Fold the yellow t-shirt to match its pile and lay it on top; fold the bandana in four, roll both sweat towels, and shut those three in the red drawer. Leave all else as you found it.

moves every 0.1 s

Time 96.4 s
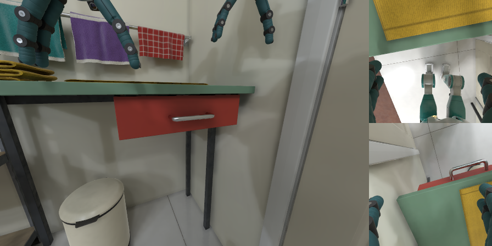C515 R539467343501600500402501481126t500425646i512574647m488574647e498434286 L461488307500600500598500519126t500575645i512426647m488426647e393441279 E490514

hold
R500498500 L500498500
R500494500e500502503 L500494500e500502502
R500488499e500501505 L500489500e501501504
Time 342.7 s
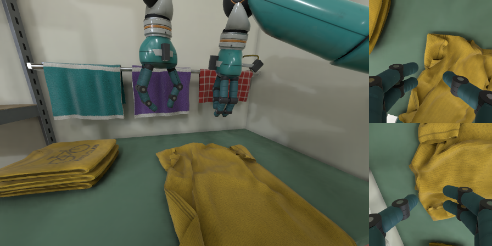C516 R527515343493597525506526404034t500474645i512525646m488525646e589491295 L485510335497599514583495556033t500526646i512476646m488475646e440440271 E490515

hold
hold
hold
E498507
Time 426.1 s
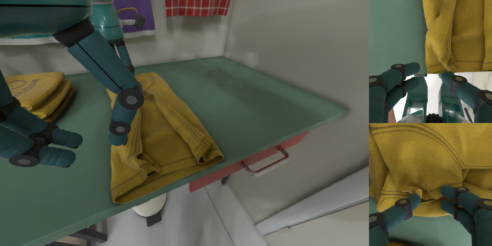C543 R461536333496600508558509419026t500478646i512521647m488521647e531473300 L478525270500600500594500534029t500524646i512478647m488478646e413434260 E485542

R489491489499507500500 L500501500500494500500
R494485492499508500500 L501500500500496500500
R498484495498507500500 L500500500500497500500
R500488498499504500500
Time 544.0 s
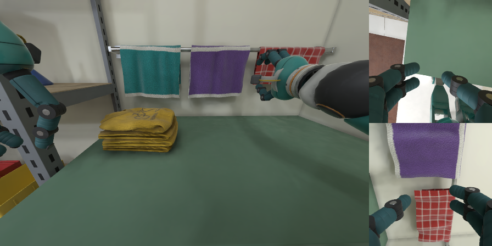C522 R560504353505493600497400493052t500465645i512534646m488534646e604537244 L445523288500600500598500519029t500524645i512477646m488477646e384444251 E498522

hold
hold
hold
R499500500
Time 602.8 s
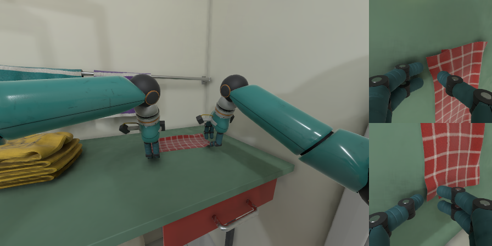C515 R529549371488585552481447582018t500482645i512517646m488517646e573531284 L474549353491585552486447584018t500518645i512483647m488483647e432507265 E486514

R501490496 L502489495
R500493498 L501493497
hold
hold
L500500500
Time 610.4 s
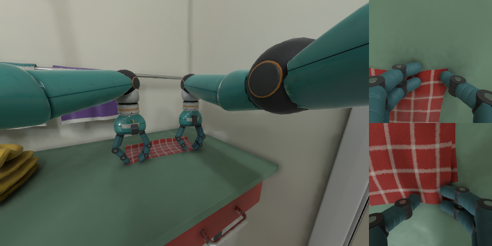C514 R507555366500600502594500533026t500478645i512521647m488521646e536497296 L459552344498600501413499451026t500522646i512479646m488479647e446501270 E486514

Lt500501500
hold
R500502501
R500503501
R500503500
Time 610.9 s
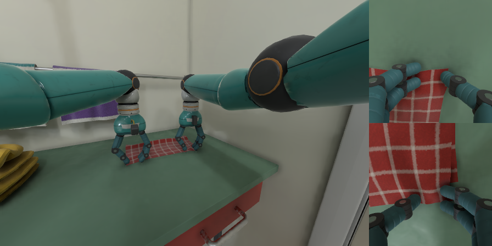C514 R507555366499600502594500533026t500478645i512521646m488520646e536496297 L459552344499600502413500451026t500522645i512479646m488479647e446501270 E486514

hold
hold
R499503500t500504500i500495500m500496500 L501503500t500495500i500505500m500505500
R498503499 L502503501
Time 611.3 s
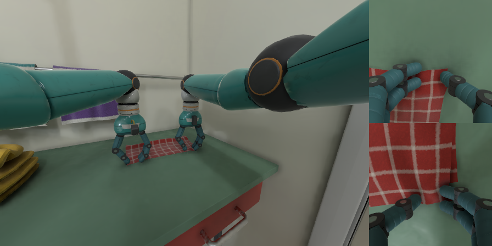C514 R507556366499600502594500533022t500480645i512519647m488519646e536496297 L459552344499600502413500451022t500520645i512481647m488481647e446501270 E486514

R498503499t500504500i500495500 L502503501t500495500i500505500m500505500
R498503499t500504500i500495500m500496500 L502502501t500496500i500505500m500505500
R497502499t500504500i500495500 L503502501t500496500i500505500m500505500
R497502499t500504501i500495500m500497501 L503502501t500496500i500505500m500505500
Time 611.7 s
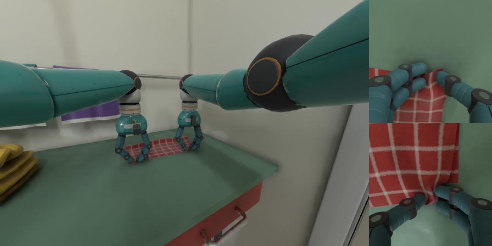C514 R506555366499600502594500533012t500485645i512513647m488514646e536496296 L460552345499600501413500451010t500515645i512487647m488487646e447500271 E486514

R498503499t500504501i500495500m500497501 L503502501t500496500i500505500m500504500
R498503498t500504500i500495500m500496500 L502502501t500496500i500505500m500504500
R498503498t500505500i500495500m500495500 L502502501t500496500i500505500m500504500
R498503499t500505500i500495500m500495500 L502502501t500496501i500505500m500504501
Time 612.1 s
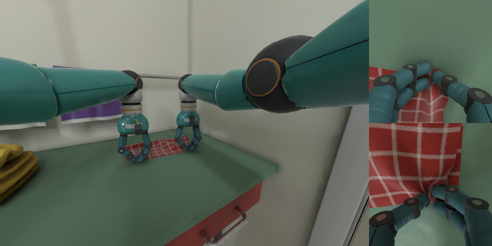C514 R505555366499600502594500533002t500490645i512509647m488510646e535497296 L461552345499600501413500451000t500509645i512493647m488492646e448499271 E486514

Rt500505500i500495500m500496500 Lt500497501i500505500m500504501
Rt500505500i500494500m500495500 Lt500496500i500505500m500505500
Rt500501500i500493499m500494500 Lt500495500i500505500m500506500
Rt500501499i500497498m500493499 Lt500494500
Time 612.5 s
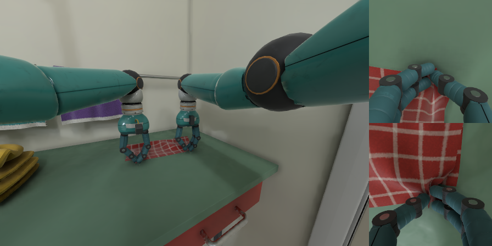C514 R505555366499600502594500533000t500490647i512507648m488508648e535496296 L462552345499600502413500451000t500508647i512497647m488494648e449498271 E486514

Ri500497498m500492499 L500504500t500494497i500504498m500506497
Rt500508497i500493497m500494497 Lt500485492i500512494m500513493
Rt500517492i500486494m500489494 Lt500477487i500518491m500520490
Rt500524487i500480490m500485491 Lt500476486i500518490m500521490
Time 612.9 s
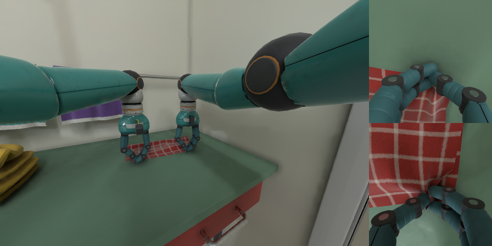C514 R505555366499600502594500533000t500491646i512506647m488505647e535496296 L462552345499600502413500452000t500505645i512501646m488496647e449498271 E486514

Rt500525487i500479490m500483491
Rt500524487 Lt500478487i500516491
hold
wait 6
R500498500503499501500 L498497501503500502500
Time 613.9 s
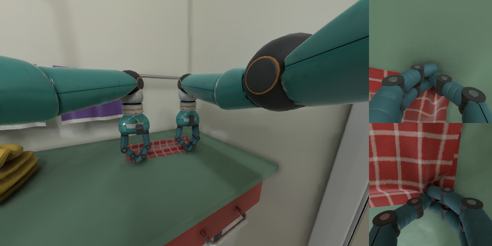C514 R505555366499600503594500533000t500493645i512504647m488504646e535496296 L462552345498600502413500451000t500504645i512501646m488497647e449499271 E486514

R499491500507498503500 L498491502507501504500
R499487500509497503500 L498487503508501504500
R499485500509497503500 L498486503508501504500
R499488501509497504500 L497487504509501505500
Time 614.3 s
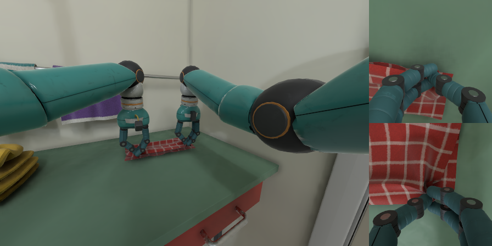C514 R504549366494599516593500537000t500494645i512503647m488503646e537509292 L461546347492599515412500453000t500504645i512501646m488498647e444504269 E486514

R499489503510498504500 L497489504510501505500
R498489504511499504500 L498489505510501505500
R497488505511499504500 L497489506510501505500
R497489506510498504500m500486492 L496489507510501505500
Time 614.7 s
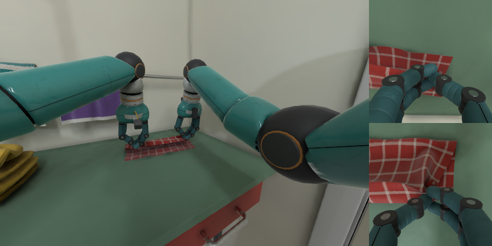C515 R503543369487594531592500539000t500494645i512503647m488502646e539517288 L460541350485594530411500455000t500504645i512501646m488498647e440508267 E486514

R497490506509499504500 L496489507509501505500
R497491507509499504500 L496490507509501504500
R497491507508499503500 L496490507508501504500
R498494504505499502500i500483491 L497495504
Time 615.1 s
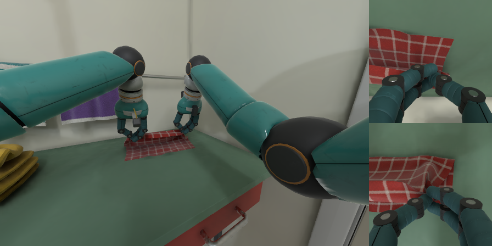C515 R501539372481589542591500541000t500494645i512503647m488502645e540520287 L458536353479589541410500456000t500504645i512501646m488498647e438510265 E486514

L499498502502500501500
hold
hold
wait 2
R501502500
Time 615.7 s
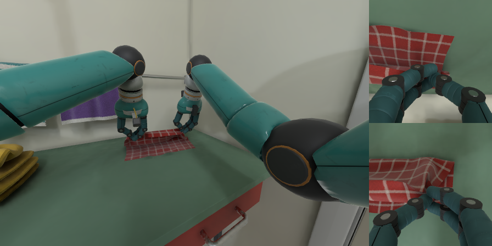C515 R501539372481588543591500541000t500494645i512503647m488502645e540520286 L458536353479588542410500456000t500504645i512501646m488498647e438510265 E486514

L500502499
hold
hold
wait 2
R498495505503500501500 L497494506503500501500
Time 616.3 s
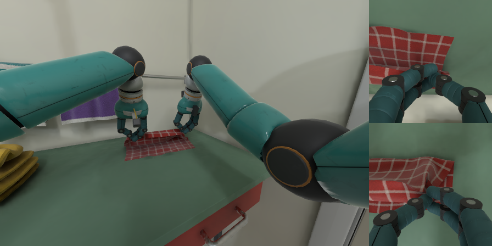C515 R501539372481588543591500541000t500494645i512503647m488502645e540520286 L458536353479588542410500456000t500504645i512501646m488498647e437510265 E486514

R496489509507500503500 L494488511506501503500
R495486512509500504500 L493485514508501504500
R495487512508499504500 L493486514509500504500
R494487513509499504500 L492487515509500504500
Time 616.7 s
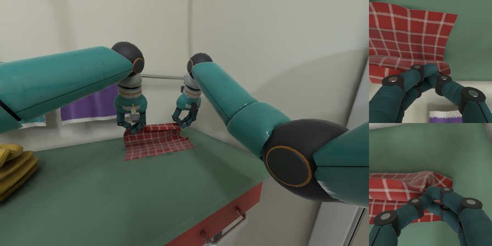C515 R499533377476582552591500542000t500494645i512503646m488502645e540520286 L455531358475582552410500457000t500504645i512501646m488498647e436508266 E486514

R494488514509500504500 L492488515509501504500
R493491514510500504500 L492490516510501505500
R493492516511499504500 L492492517510501505500
R492495517510499504500 L491494517510500504500
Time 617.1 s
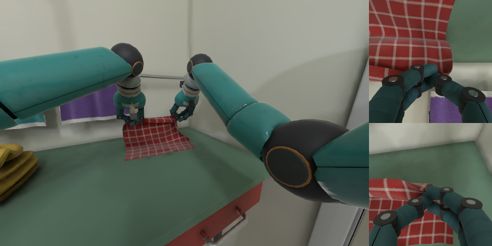C515 R496529384471572563590500543000t500494645i512503646m488502645e540521286 L452526366470572563409500458000t500504645i512501646m488499646e435507266 E486514

R492496518509499504500e503498503 L491495518509500504500
R491497518508499504500 L491497518508501504500
R492498519508500504500 L492497518509501504500m500517491
R491499519509500505500 L491498517510501504500
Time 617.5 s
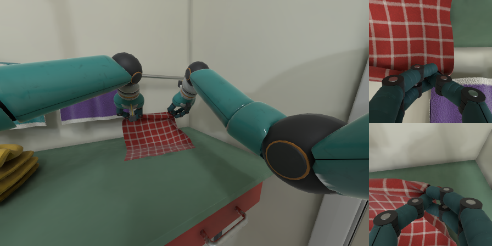C515 R492527392466562571590500543000t500494645i512503646m488500644e540519288 L447524374467561572409500458000t500504645i512501646m488499646e435506266 E486514

R491500519510499505500 L492500516509501504500
R492505517507499503500 L493505514506501503500
R493510516 L496510512
R494515513 L497515508
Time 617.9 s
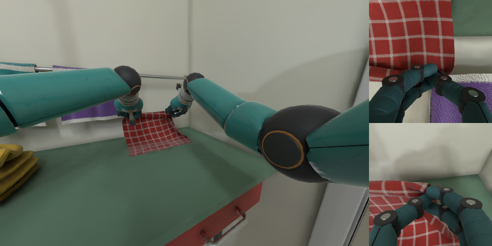C515 R488529400463553576590500544000t500494645i512503646m488499644e539516289 L444525380465553577409499459000t500504645i512501646m488499646e436506267 E486514

R496516509 L498517504
R499512504 L499513501
hold
hold
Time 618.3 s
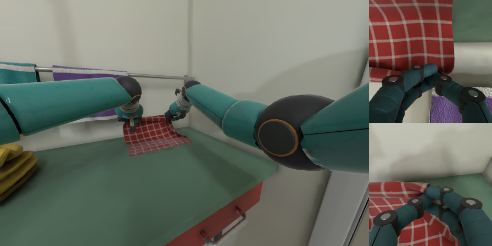C515 R487533402463553576590500544000t500494645i512503646m488499644e538514290 L444530381465553578409500460000t500504645i512501646m488499646e437507267 E486514

L500500500
hold
hold
hold
R499504504501500501500 L498504503500498500500
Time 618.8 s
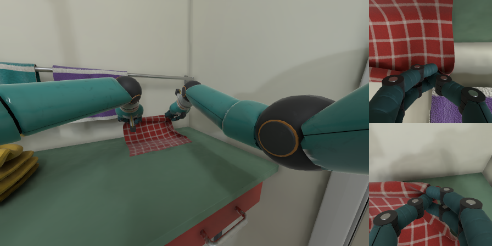C515 R487534402463553576590500544000t500494645i512503646m488499644e539514290 L444530382465553577409500459000t500504645i512501646m488499646e437507267 E486514

R498508508503500501500 L496509505500497500500
R498510511504500501500 L496511506500497500500
R498510510503500502500 L496511506500497500500
R498509510503500502500 L496509506500497500500
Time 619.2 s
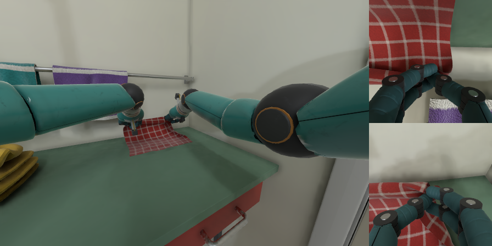C515 R486538406461548579590500544000t500494645i512503646m488499644e538510292 L442534384462553576411500455000t500504645i512501646m488499646e442505268 E486514

R499509509503500502500 L496509505500497500500
R500505505 L497506503
R501502502501500500500
L499501499
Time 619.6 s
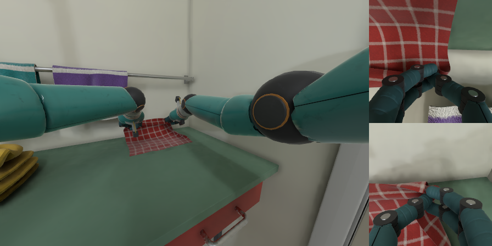C515 R485540408460545580590500544000t500494645i512503646m488499644e537507293 L441536386460553575412500453000t500504645i512501646m488499646e446502269 E486514

hold
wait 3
R501500499 L499500498 B501500500
R502500497 L500500497 B502501500
R503501496 L501501496 B504501500
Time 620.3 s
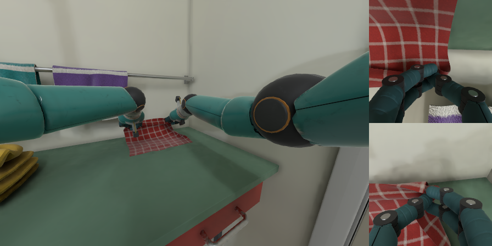C514 R486540408460545580590500544000t500494645i512503646m488499644e538508293 L441536385460553575412500453000t500504645i512501646m488499646e445503269 E486514

R504501494 L502501494 B506502500
R505500493 L502500493 B508503500
R506501492 L503500492 B510503500
R506500490 L503500490 B511503500
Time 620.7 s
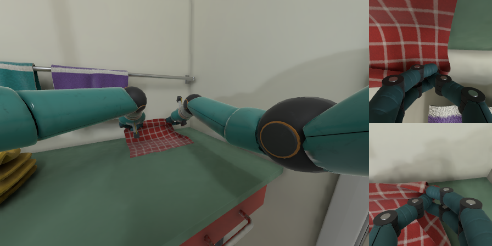C514 R488540405460545580590500545000t500494645i512503646m488499644e540515290 L443536382460553575412500453000t500504645i512501646m488499646e443507268 E486514

R508500489 L505501489 B512504500
R509500488 L506501488 B513504501
R508500488 L506500487 B514504501
R509501487 L506500487 B515504500
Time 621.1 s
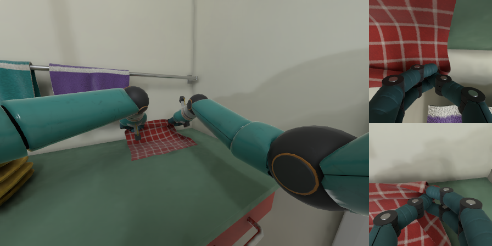C514 R491540400460545580590500545000t500494645i512503646m488499644e542523285 L447536377461553575411500454000t500504645i512501646m488499646e440511265 E486514

R510501486 L506500486 B515505500
R510501486500501500500 L506500486 B515505500
R509500486 L506500486 B515505500
R509500486 L507500486 B515504500
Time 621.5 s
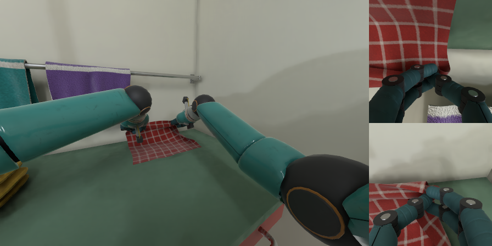C514 R494540394461545580590500544000t500494645i512503646m488499644e544530280 L450536372461553575411500454000t500504645i512501646m488499646e438515263 E486514

R509501487 L507500486 B515504500
R509501488 L506500487 B514504500
R508500488e508510492 L505500488 B513504501
R507499488 L504500488 B512504501
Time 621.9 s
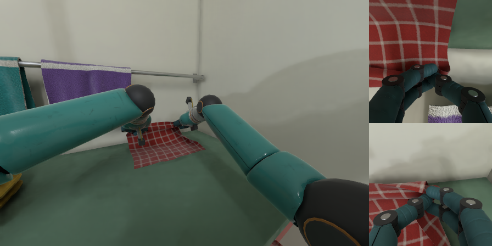C515 R498540389461545580590500544000t500494645i512503646m488499644e546535276 L453537366461553575411500454000t500504645i512501646m488499646e437519260 E486514

R508500490 L505500490 B511503500
R507501492 L504500491 B509503500
R506500493 L503500492 B507502500
R504500494 L501500493 B506502500
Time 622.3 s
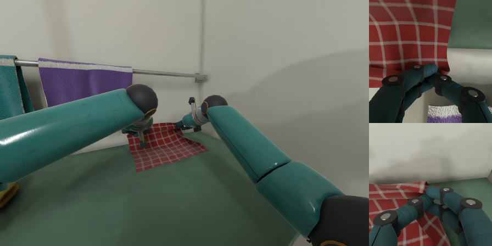C515 R500540385461545580590500544000t500494645i512503646m488499644e548538273 L456537363461553575411500454000t500504645i512501646m488499646e436521259 E486514

R503500495 L501500495 B504501500
B502501500
hold
R502499499
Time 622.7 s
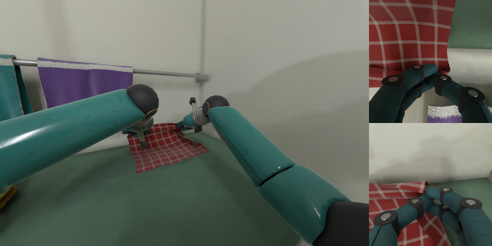C515 R501540384461545580590500544000t500494645i512503646m488499644e548539272 L456537362461553575411500454000t500504645i512501646m488499646e436521259 E486514

hold
L499500499
hold
hold
R500498500495500497500 L501498499496500498500
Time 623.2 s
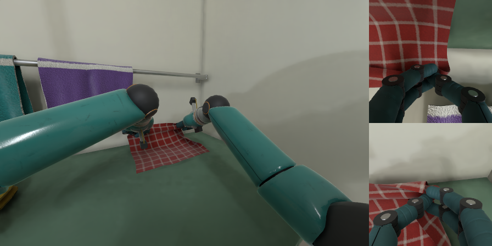C515 R501540384461545580590500544000t500494645i512503646m488499644e549539272 L456537362461553575411500454000t500504645i512501646m488499646e436521259 E486514

R500496501489499495500 L502497498491500495500
R501495502487499494500 L501495498489499494500
R501497501487500493500 L501497497489499494500
R501496501487500493500 L501496497489499494500
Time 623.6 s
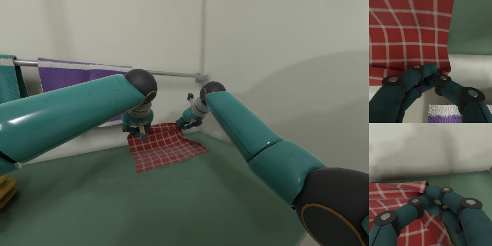C515 R501539385465561571589500545000t500494645i512503646m488500644e547532279 L457535361465566566412500453000t500503645i512501646m488499647e438517262 E486514

R501495501487499493500m500489494 L501496497489500495500
R501495502487499494500 L501496498489500495500
R501496502487500494500 L501497498490499494500
R500495502487500493500 L501497498490499494500
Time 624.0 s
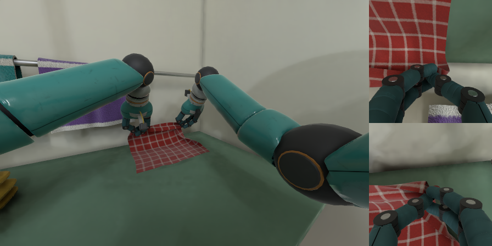C515 R501537385470577557589500546000t500494645i512503647m488500644e544520288 L458534359471579554412500452000t500503645i512501646m488498647e441511265 E486514

R500496502488499493500 L501497498490499495500
R500497501492499496500 L500497498493499497500
hold
L500500500500500500500
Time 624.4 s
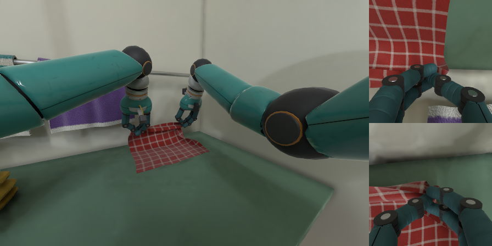C515 R501537385475585547588500547000t500494645i512503647m488500644e542511293 L458533359474585546413500451000t500503645i512501646m488498647e443507267 E486514

hold
hold
R504500496495501497500 L502500496495500497500
R508500492489501494500 L505500491489500494500
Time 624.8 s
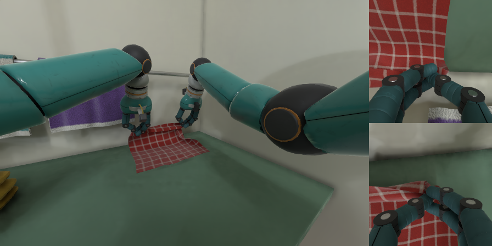C515 R502536384478588542588500547000t500494645i512503647m488500644e542510293 L459533357477588542412500452000t500503645i512501646m488498647e443506268 E486514

R509498490487501494500 L508499489487500493500
R510500489487501494500 L508500489487500494500
R509500488488501494500m500493496 L507501489488500494500
R509500488489501494500t500515491 L507501489489500494500
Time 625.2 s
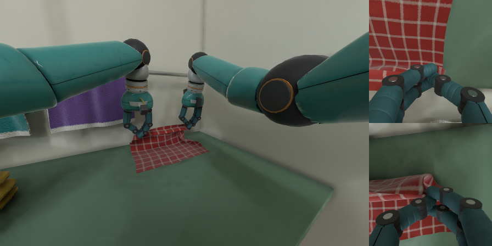C515 R506536378487596526589500546000t500499642i512503647m488496642e541501296 L463534352487596525412500452000t500502644i512501646m488498647e446500270 E486514

R509502489490501495500 L508502489490500495500
R509503489491501496500 L508504489492499496500
R508505489492502496500 L507505489493499496500
R507506489493502496500 L507506489493499496500
